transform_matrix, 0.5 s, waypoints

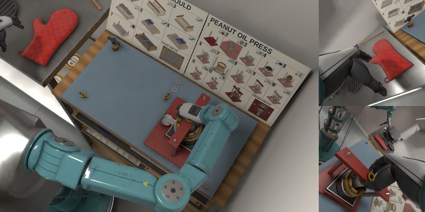R 378 -485 213, 13 0 -99, 17 99 2, 30, tips 14 24 124, 23 68 125, 6 69 125. L 415 281 192, 0 0 -100, -100 0 0, 96, tips 15 12 123, 21 -106 124, 4 -106 125. Base. Camera -57 -578 1387, 34 16 -92, 42 -91 -1
right matrix: -0.977 0.170 0.127 0.378 0.171 0.985 -0.001 -0.485 -0.126 0.020 -0.992 0.213; gripper: 0.030; thumb: 0.014 0.024 0.124; index: 0.023 0.068 0.125; middle: 0.006 0.069 0.125
left matrix: 0.000 -1.000 0.000 0.415 -1.000 0.000 0.000 0.281 0.000 0.000 -1.000 0.192; gripper: 0.096; thumb: 0.015 0.012 0.123; index: 0.021 -0.106 0.124; middle: 0.004 -0.106 0.125
base: 0.000 0.000 0.000

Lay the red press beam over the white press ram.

right matrix: -0.977 0.171 0.128 0.377 0.172 0.985 -0.002 -0.485 -0.127 0.020 -0.992 0.209; gripper: 0.015; thumb: 0.016 0.054 0.113; index: 0.022 0.053 0.121; middle: 0.005 0.055 0.120
